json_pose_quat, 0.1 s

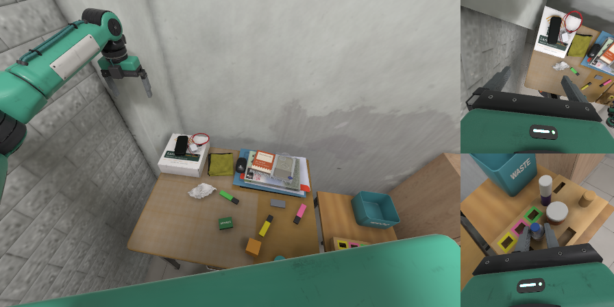R 201 -537 58, 38 -60 -70, -84 -54 0, 30. L 772 246 474, 1 1 -100, -20 -98 -1, 110. Base. Head -8 50. Camera 131 -13 858, 63 -9 -77, -15 -99 0
{"right": {"position": [0.201, -0.537, 0.058], "rotation": [0.184, 0.809, -0.445, 0.338], "gripper": 0.030}, "left": {"position": [0.772, 0.246, 0.474], "rotation": [0.006, -0.995, 0.102, -0.002], "gripper": 0.110}, "base": [0.000, 0.000, 0.000], "head": [-0.146, 0.880]}

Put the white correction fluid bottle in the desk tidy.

{"right": {"rotation": [0.188, 0.808, -0.443, 0.339], "gripper": 0.045}}
